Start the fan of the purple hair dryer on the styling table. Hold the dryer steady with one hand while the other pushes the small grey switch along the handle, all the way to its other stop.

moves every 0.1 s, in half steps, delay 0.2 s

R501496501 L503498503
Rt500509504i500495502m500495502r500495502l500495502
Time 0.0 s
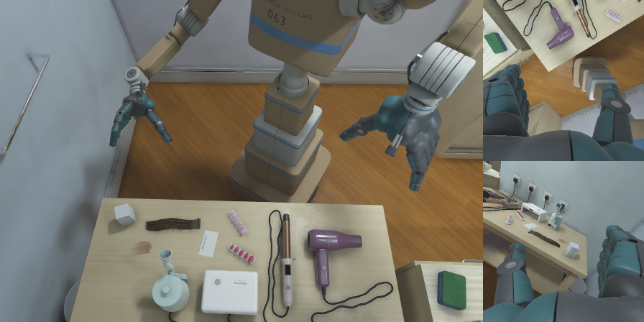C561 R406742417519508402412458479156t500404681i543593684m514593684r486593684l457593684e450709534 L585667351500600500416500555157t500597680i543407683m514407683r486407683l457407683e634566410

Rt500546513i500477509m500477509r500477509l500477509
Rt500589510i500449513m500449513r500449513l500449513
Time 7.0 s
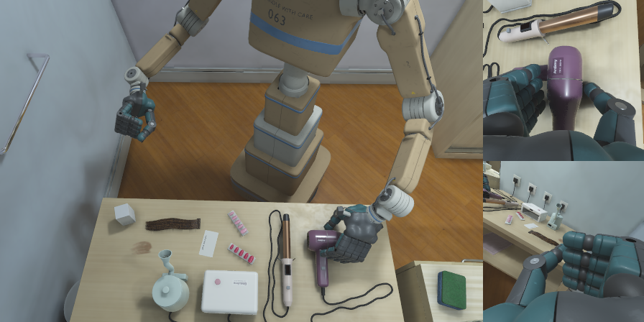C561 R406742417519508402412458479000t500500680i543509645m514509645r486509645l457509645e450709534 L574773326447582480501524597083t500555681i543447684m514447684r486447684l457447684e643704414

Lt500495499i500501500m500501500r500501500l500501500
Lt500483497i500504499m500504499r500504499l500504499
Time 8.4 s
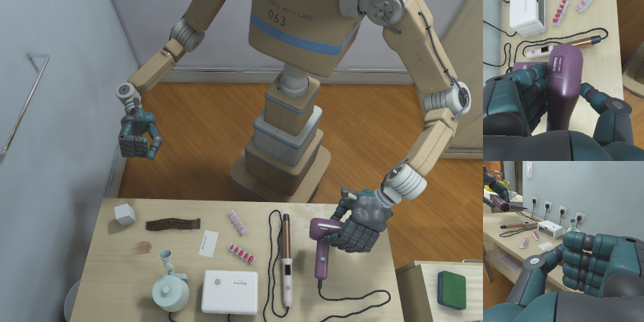C561 R421732389543508410413478456000t500500680i543509645m514509645r486509645l457509645e447709511 L572745328448582476506532595063t500544679i543456683m514456683r486456683l457456683e655693411

R566450425520476488500 L463402531484514502500
R568452429522478488500 L456408535483516503500
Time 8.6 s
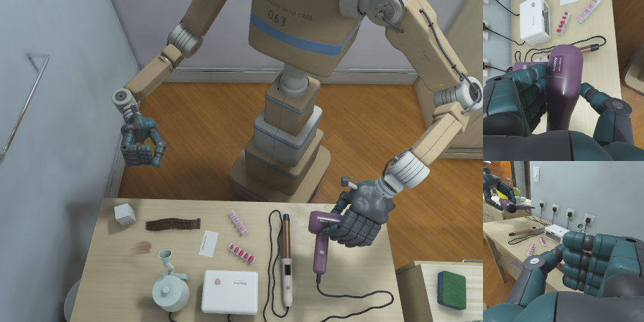C561 R428727380551511415416486447000t500500680i543509645m514509645r486509645l457509645e447707502 L569734330447580473509537592063t500544679i543456683m514456683r486456683l457456683e660687410

R570448432525478491500 L447416541483518503500
R573446434528478494500 L440424545482522502500
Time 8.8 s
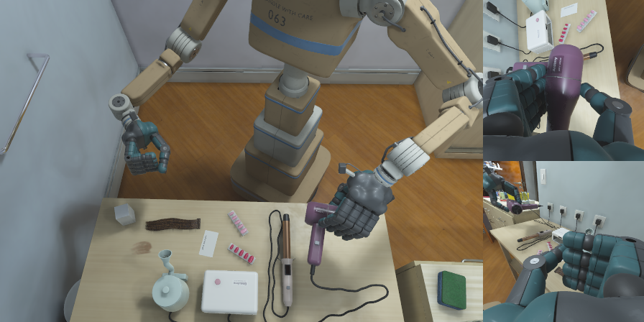C561 R435722372559515421421494439000t500500680i543509645m514509645r486509645l457509645e446704492 L565724333446579471514542590063t500544679i543456683m514456683r486456683l457456683e663681408

R575442439531480496500 L429436548479524502500
R575442444532482498500 L422448550479524502500
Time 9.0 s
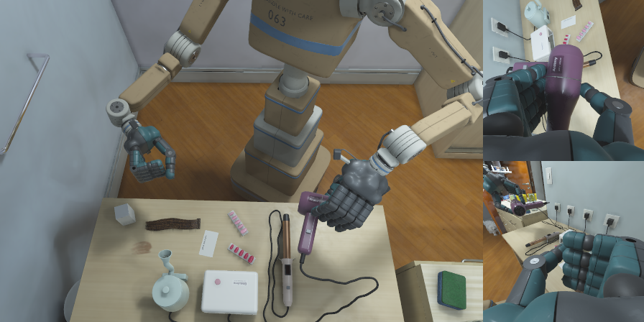C561 R443717364566520428426503433000t500500680i543509645m514509645r486509645l457509645e447700482 L559716337443577470519548586063t500544679i543456683m514456683r486456683l457456683e664678406

R575442450534484499500 L415460552482522502500
R575442456534484502500 L411472550484520499500
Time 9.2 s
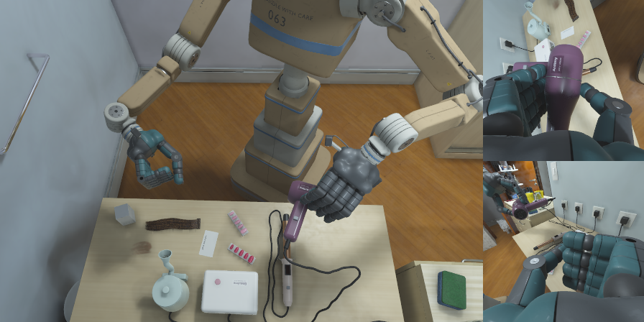C561 R451712357571527435431513429000t500500680i543509645m514509645r486509645l457509645e448695473 L551710342441574469527554580063t500545679i543456683m514456683r486456683l457456683e661680404

R573442464536488506500 L418482549489518497500
R570442470536490509500 L430486547494514497500
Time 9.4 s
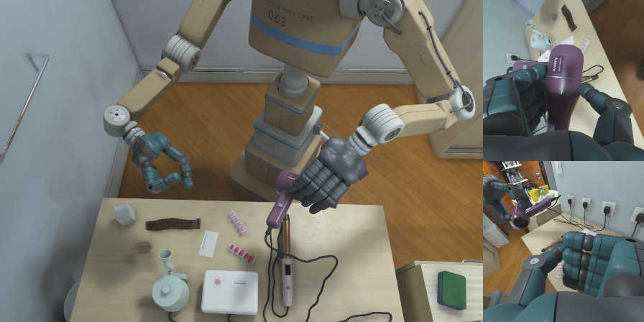C561 R459706351575534444435522427000t500500680i543509645m514509645r486509645l457509645e449689464 L542707347439573469533559574063t500545679i543456683m514456683r486456683l457456683e653689404

R569442477537492510500 L451490537499510499500
R567444481537496513500 L470490526500506500500
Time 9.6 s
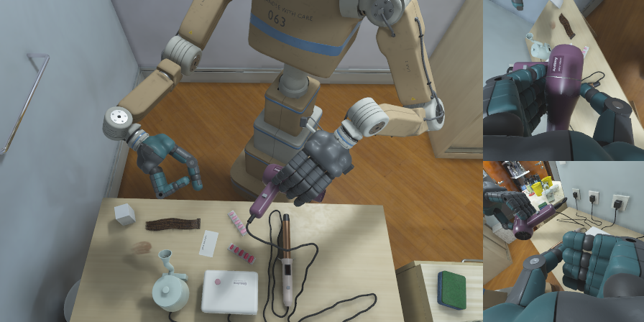C561 R467701347576543452438531428000t500500680i543509645m514509645r486509645l457509645e452682455 L534706352438573470538561569063t500545679i543456683m514456683r486456683l457456683e639701405

R565444487534498516500 L488492516
R561446491533500518500 L497494509
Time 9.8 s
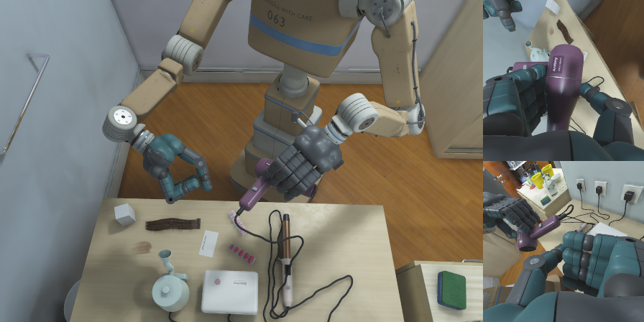C561 R474695344576552461438539431000t500500680i543509645m514509645r486509645l457509645e455675448 L529706355438573472541561568063t500545679i543456683m514456683r486456683l457456683e628707406

R552448497530504518500
R545454502527504518500
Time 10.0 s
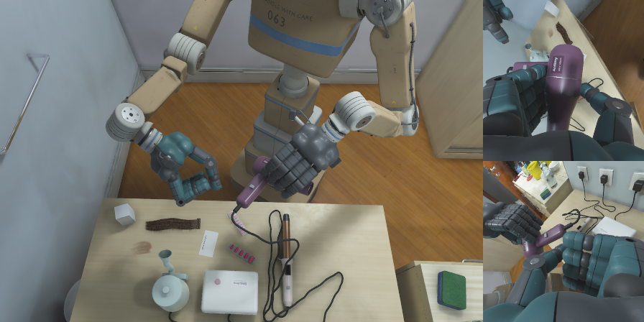C561 R481690342572561469436543437000t500500680i543509645m514509645r486509645l457509645e459668442 L528705356438573472541561568063t500545679i543456683m514456683r486456683l457456683e625709407

R531464505520504514500 L499494504499502501500
R520474505513504510500
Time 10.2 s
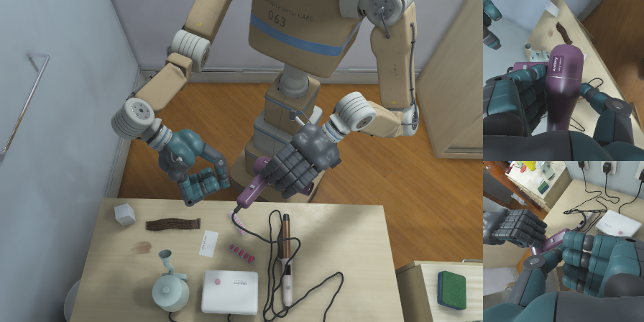C561 R486685341567569475432546443000t500500680i543509645m514509645r486509645l457509645e463661437 L528705356438573473541561568063t500545679i543456683m514456683r486456683l457456683e624709407

R509486508506502506500 L499494504499500501500
hold
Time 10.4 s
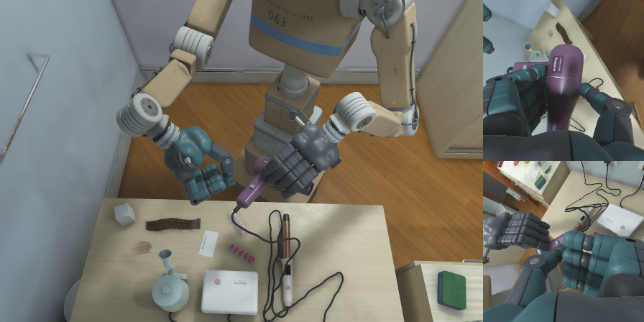C561 R489682341564574479429546447000t500500680i543509645m514509645r486509645l457509645e466656434 L528705356437573473542561568063t500545679i543456683m514456683r486456683l457456683e624709407

hold
hold
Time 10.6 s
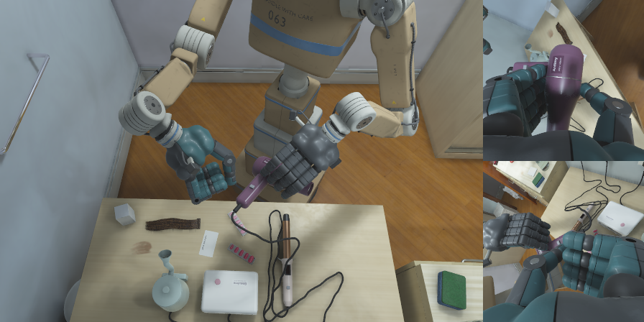C561 R490681341562576480427546449000t500500680i543509645m514509645r486509645l457509645e467654433 L528705356437573473541561568063t500545679i543456683m514456683r486456683l457456683e624709407

hold
hold
R502494510
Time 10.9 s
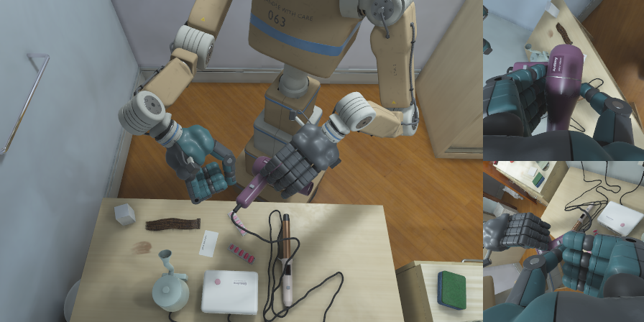C561 R490681341562576480428546448000t500500680i543509645m514509645r486509645l457509645e467654433 L528705356437573473541561568063t500545679i543456683m514456683r486456683l457456683e624709407

R505494513
R503494511
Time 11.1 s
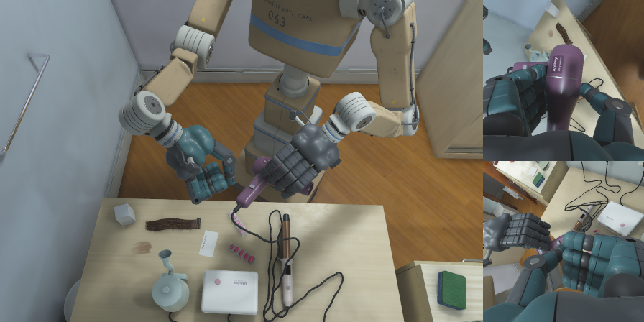C561 R490681341562576480428546448000t500500680i543509645m514509645r486509645l457509645e467654433 L528705356437573473541561568063t500545679i543456683m514456683r486456683l457456683e625709407

hold
hold
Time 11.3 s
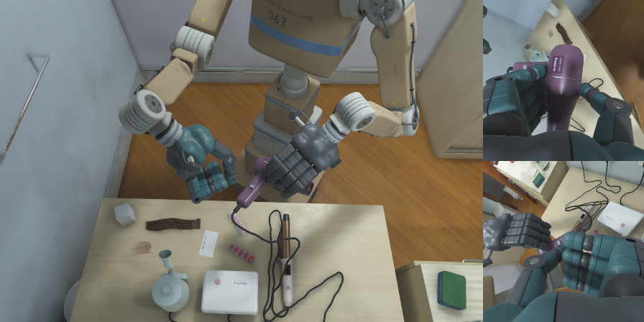C561 R490681342562576480428546448000t500500680i543509645m514509645r486509645l457509645e467655433 L528705356437573473541561568063t500545679i543456683m514456683r486456683l457456683e625709407

R502498507 L500494503
R509506505
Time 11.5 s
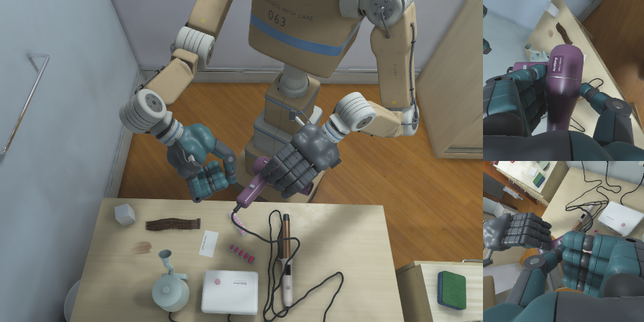C561 R490681342562576480428546448000t500500680i543509645m514509645r486509645l457509645e467656433 L528705356437573473541561568063t500545679i543456683m514456683r486456683l457456683e625709407

R520518502
R532532498
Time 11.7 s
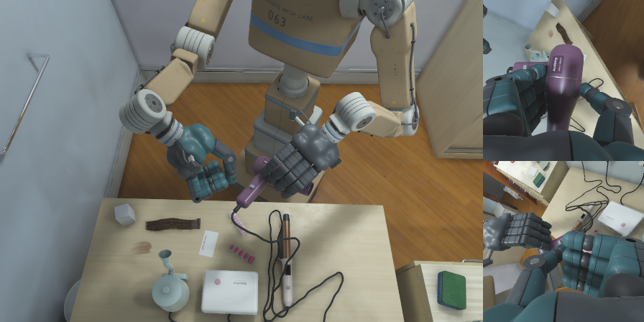C561 R490681342562576480428546448000t500500680i543509645m514509645r486509645l457509645e467656433 L528705356437573473541561568063t500545679i543456683m514456683r486456683l457456683e625709407

R538542495
R534544496
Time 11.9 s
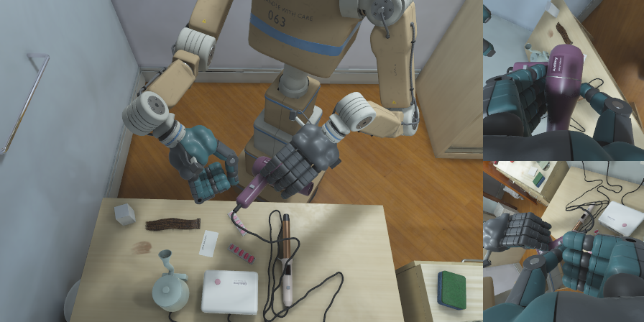C561 R492683342562575480428546448000t500500680i543509645m514509645r486509645l457509645e468657433 L528705356437573473541561568063t500545679i543456683m514456683r486456683l457456683e625709407

R523538499
R514524508
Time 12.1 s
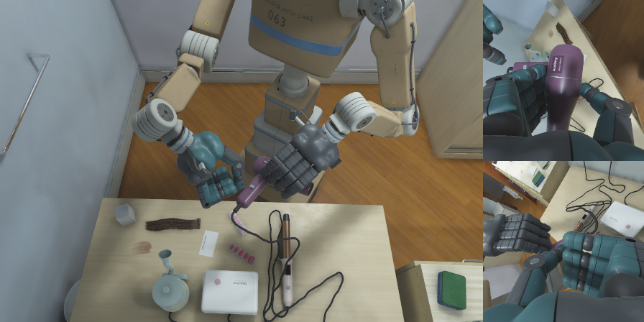C561 R496688340562576480428546448000t500500680i543509645m514509645r486509645l457509645e471659433 L528705356437573473541561568063t500545679i543456683m514456683r486456683l457456683e625709407

R510510515
R510502521
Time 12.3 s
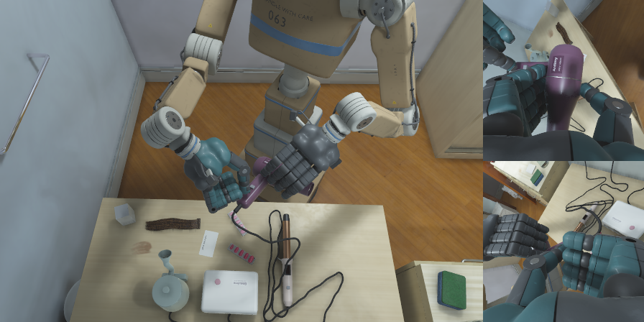C561 R499692339562576480428546448000t500500680i543509645m514509645r486509645l457509645e473661433 L528705356437573473541561568063t500545679i543456683m514456683r486456683l457456683e625709407

R510502521
R512502520
